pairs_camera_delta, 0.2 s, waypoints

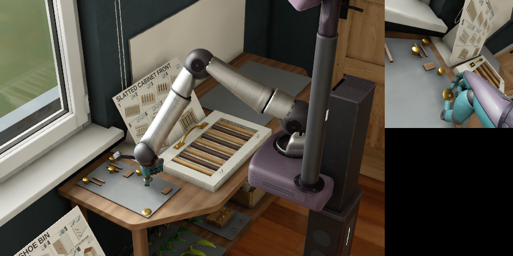R -160 193 2153, 1 84 55, 8 -55 83, 16, tips 17 24 106, 17 68 107, 6 44 67, -10 41 60, -21 41 54. Base. Camera 1382, -1 -83 -55

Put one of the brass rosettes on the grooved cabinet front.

position x=+51 y=-25 z=-5 rotation rx=+0.1 ry=+3.4 rz=+2.1 grip=-2 thumb thumb_x=+0 thumb_y=+1 thumb_z=-1 index index_x=+0 index_y=-3 index_z=-1 middle middle_x=+0 middle_y=+0 middle_z=+0 ring ring_x=+0 ring_y=+0 ring_z=+0 little little_x=+0 little_y=+0 little_z=+0 | base forward=+0 left=+0 turn_left=+0.0
